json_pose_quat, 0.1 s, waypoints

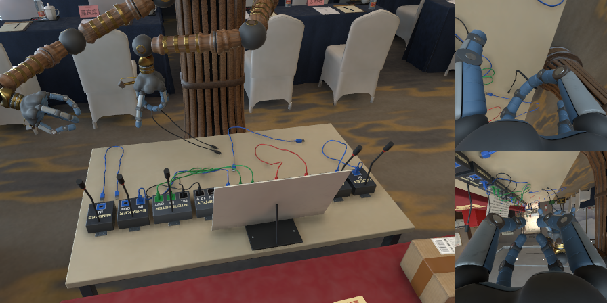R 550 -638 273, 10 90 -42, -59 40 70, 37, tips 0 -28 179, 29 0 179, 0 29 179, -29 0 179. L 438 -343 217, -1 1 -100, -53 -85 0, 0, tips 0 6 162, 116 0 177, 0 -8 162, -115 0 177. Base. Camera 1774 -275 965, -79 15 -60, 19 98 0
{"right": {"position": [0.550, -0.638, 0.273], "rotation": [0.208, -0.237, 0.810, 0.495], "gripper": 0.037, "thumb": [0.000, -0.028, 0.179], "index": [0.029, 0.000, 0.179], "middle": [0.000, 0.029, 0.179], "ring": [-0.029, 0.000, 0.179]}, "left": {"position": [0.438, -0.343, 0.217], "rotation": [0.003, -0.961, 0.276, 0.005], "gripper": 0.000, "thumb": [0.000, 0.006, 0.162], "index": [0.116, 0.000, 0.177], "middle": [0.000, -0.008, 0.162], "ring": [-0.115, 0.000, 0.177]}, "base": [0.000, 0.000, 0.000]}

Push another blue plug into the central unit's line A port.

{"right": {"position": [0.550, -0.637, 0.273], "gripper": 0.038, "thumb": [0.000, -0.029, 0.178], "index": [0.029, 0.000, 0.178], "ring": [-0.028, 0.000, 0.179]}, "left": {"position": [0.423, -0.377, 0.170], "rotation": [-0.001, -0.958, 0.286, 0.001], "thumb": [0.000, -0.006, 0.152], "middle": [0.000, 0.011, 0.146]}}
